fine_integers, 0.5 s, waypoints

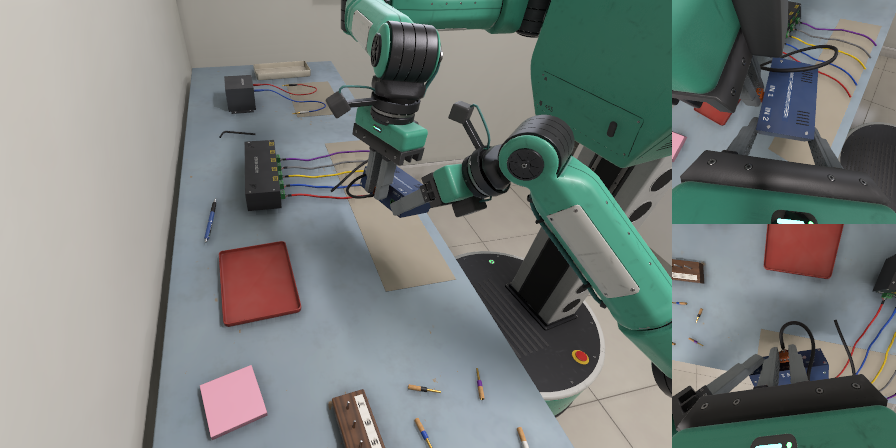R 601 33 180, 12 6 -99, 21 -98 -3, 14. L 545 70 158, 33 -57 -75, -94 -21 -26, 70. Camera 863 474 555, -30 -68 -67, -93 37 3
60097,3349,18032,-30741,-3300,-1890,1422,54499,6984,15850,20589,-18169,9797,6994

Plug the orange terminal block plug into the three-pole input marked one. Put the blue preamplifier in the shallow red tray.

59071,3138,17565,-30796,-3186,-1246,0,55054,7245,16102,20904,-17878,10126,5990
